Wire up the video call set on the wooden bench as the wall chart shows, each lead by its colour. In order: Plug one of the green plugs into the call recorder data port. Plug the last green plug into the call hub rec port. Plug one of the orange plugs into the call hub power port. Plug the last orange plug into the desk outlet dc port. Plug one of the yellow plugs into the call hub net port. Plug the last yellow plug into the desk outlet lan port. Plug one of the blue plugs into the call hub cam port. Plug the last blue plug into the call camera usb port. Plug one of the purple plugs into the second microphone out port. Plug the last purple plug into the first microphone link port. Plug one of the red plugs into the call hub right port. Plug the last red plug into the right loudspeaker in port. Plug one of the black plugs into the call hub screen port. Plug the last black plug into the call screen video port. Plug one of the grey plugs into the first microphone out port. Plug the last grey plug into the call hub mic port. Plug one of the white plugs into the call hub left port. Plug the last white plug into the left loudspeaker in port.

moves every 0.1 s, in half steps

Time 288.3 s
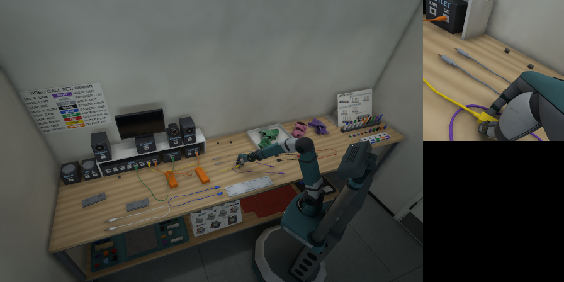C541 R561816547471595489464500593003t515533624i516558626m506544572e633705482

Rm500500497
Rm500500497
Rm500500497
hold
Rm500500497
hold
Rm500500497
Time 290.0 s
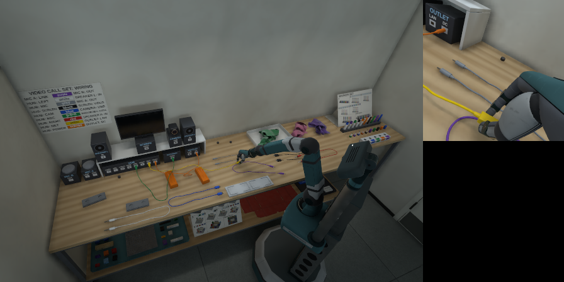C541 R561806547471595489464500593003t515533624i516559626m507544564e638702477

R498534490
R497540490
R499534492
R499526496
R500520498m500501499
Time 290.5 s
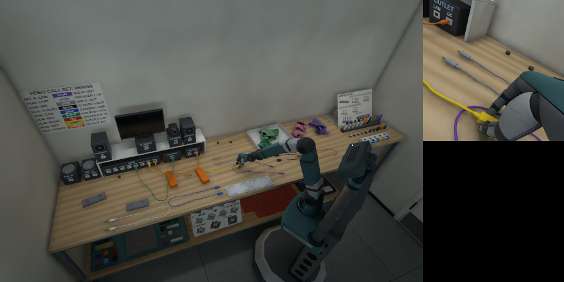C541 R561814545471595489463500593003t515533624i516559626m507544564e634704481

R500512500
hold
hold
hold
Rt500504499i500496499
Rt500501500i500499500
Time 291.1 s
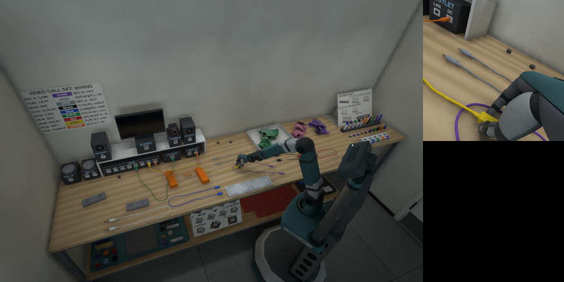C541 R561816545471595489463500593004t515533624i516559626m507545563e633704481

Rt500498500i500502500
Rt500496500i500504500
Rt500489499i499512499m500500502
Rt500487500i499513500m500501504
Rt500493500i500509500m500500505
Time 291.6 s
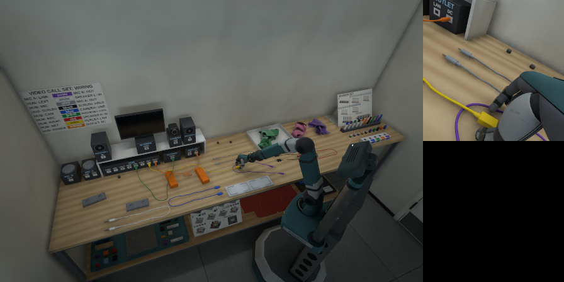C541 R561816545471595489463500593019t515523624i515569625m507545565e633704481

Ri500503500m500498507
Rm500498507
hold
hold
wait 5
Rt500505500i500494500
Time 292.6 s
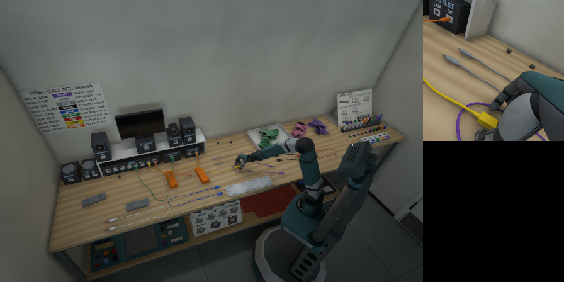C541 R561816545471595489463500593022t515521624i515572626m507543574e633704481

R498502500
R498502500500498498500t500505500i500494500
Rt500504500i500494500
R500502500500500500500t499504500i500494500
Rt499505500i500494500
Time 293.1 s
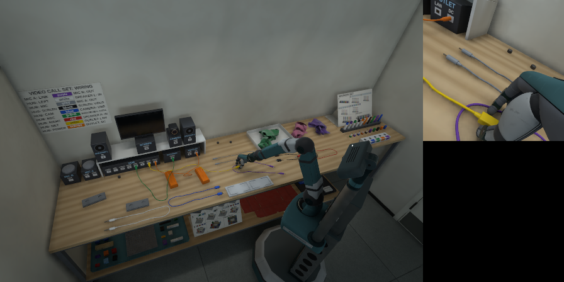C541 R561816545472595488462500593011t516527625i515563626m507543574e633704481

Rt500505500i501494500
Rt500506500i501494500
Rt500506500i501494500
Rt499504500i500495500
Rt500507498i501493498
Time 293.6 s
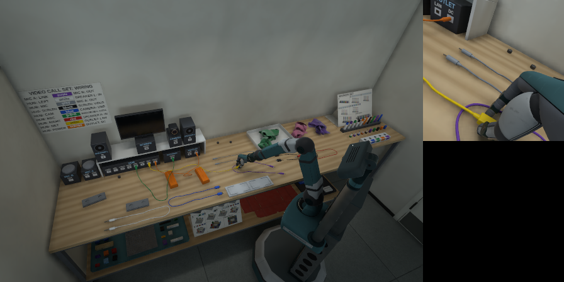C541 R561816545471595488462500593005t516530625i516557627m507543574e633704481

Rt500513496i502488495m500500497
Rt501518494i503484493
Rm500500497
Rt501518494i503483493m500500497
Rm500500497
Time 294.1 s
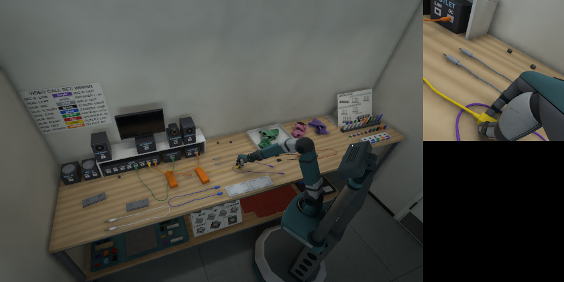C541 R561816545471595488462500593003t516532625i516556626m507544570e633704481

Rm500500497
R500498500
R500480500m500500497
R500460502t501515496i503485495m500500497
R500452502t501511497i502490497m500500497
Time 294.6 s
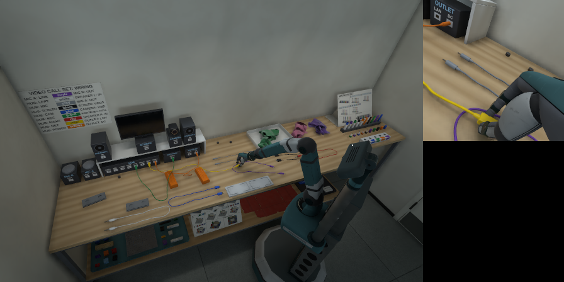C541 R561812545471595488462500593003t516532625i516556626m507544566e635703479

R500456500t500509497i501491497m500501498
R500474500t500509498
Rt501509498
hold
hold
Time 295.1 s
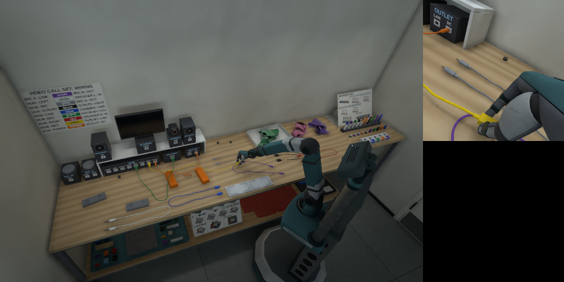C541 R561806545471595488462500593004t515531625i516556626m507545564e637702477

R486472500504492497500
R470444503505484493500
R446432502508474489500
R422438504512466484500
R402456507514460484500
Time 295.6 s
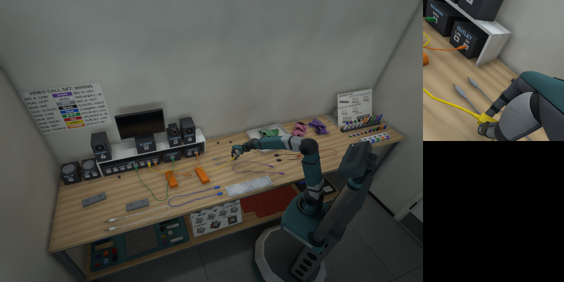C541 R548792546483598491443498582004t515531625i516556626m507545564e636702476

R392474506516460483500
R387490505516460485500t502511497i502490497m500500499
R385498503514462486500t502513496i502488496
R385504503514462488500t502515495i503486495
R387510505516464487500t502516495i503484494
